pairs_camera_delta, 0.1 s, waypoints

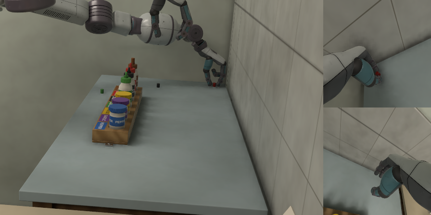R 23 -234 1520, -6 95 29, 98 11 -14, 46, tips 21 24 153, 34 91 154, 9 91 154. L 246 -119 2276, -4 95 30, -100 -1 -10, 7, tips 21 -38 153, 23 -77 155, 9 -54 93. Base. Camera 554, 7 -95 -29

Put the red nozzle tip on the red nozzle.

R: position x=+0 y=+0 z=+0 rotation rx=-0.1 ry=-0.1 rz=+0.9 grip=+1 thumb thumb_x=+0 thumb_y=+0 thumb_z=+0 index index_x=+0 index_y=+0 index_z=+0 middle middle_x=+0 middle_y=+0 middle_z=+0 | L: position x=+1 y=+1 z=+1 rotation rx=-0.2 ry=+0.5 rz=+0.2 grip=-7 thumb thumb_x=+0 thumb_y=-6 thumb_z=+0 index index_x=+1 index_y=+6 index_z=+0 middle middle_x=+0 middle_y=+0 middle_z=+0 | base forward=+0 left=+0 turn_left=+0.0
